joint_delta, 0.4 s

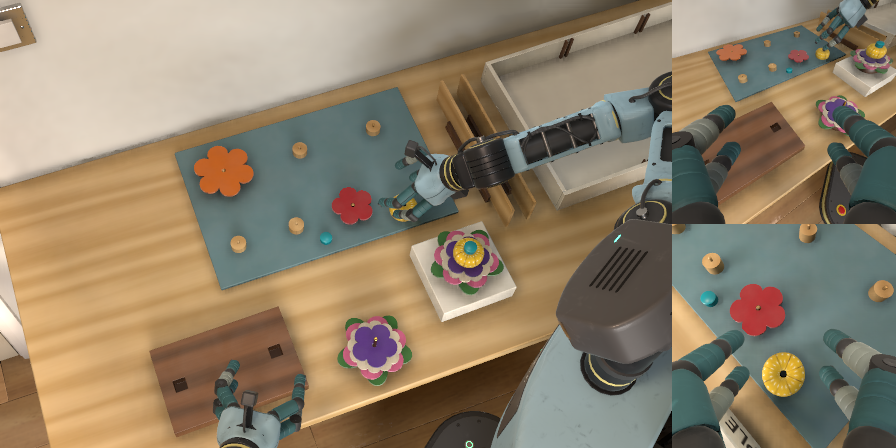R joints 49 79 -70 130 41 -53 143, 474 -254 82, 59 13 -79, 21 -98 0, 66, tips 19 -41 131, 19 41 131, -19 41 131, -19 -41 131. L joints 8 99 -21 124 -29 35 -166, 429 201 210, 33 -80 -50, -92 -38 0, 81, tips 19 49 131, 19 -49 131, -19 -49 131, -19 49 131. Torso joints 681. Base. Camera 150 486 1476, 24 -39 -89, -82 -56 3

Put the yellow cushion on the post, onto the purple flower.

R502498490499491502505501t500500500i500500500m500500500r500500500 L500500500500500500500501t500500500i500500500m500500501r500499500 B500500500
